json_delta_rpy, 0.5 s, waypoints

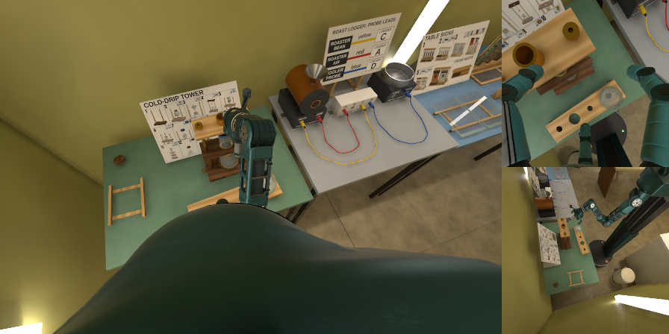R 524 -105 1076, 41 -17 -90, -79 -56 -25, 128, tips 0 -72 153, 62 36 153, -63 36 153. Base. Camera 92 -16 1661, 46 -12 -88, -25 -97 0

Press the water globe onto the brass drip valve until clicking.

{"arm": {"position": {"x": -88.4, "y": -61.3, "z": -141.1}, "rotation": {"roll": 26.0, "pitch": -5.4, "yaw": -22.7}, "grip": 0.87, "thumb": {"thumb_x": 0.0, "thumb_y": -0.2, "thumb_z": 0.0}, "index": {"index_x": 0.2, "index_y": 0.4, "index_z": -0.1}, "middle": {"middle_x": -0.2, "middle_y": 0.4, "middle_z": -0.1}}}
